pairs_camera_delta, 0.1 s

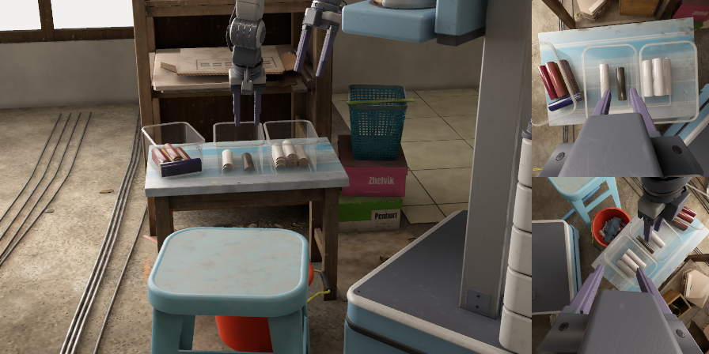R 102 -253 1822, -24 96 14, -68 -27 68, 60. L -45 -136 1858, -2 74 67, 99 -6 9, 34. Camera 1044, -1 -93 -38

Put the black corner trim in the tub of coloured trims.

R: position x=+0 y=+0 z=+0 | L: position x=+1 y=+19 z=+10
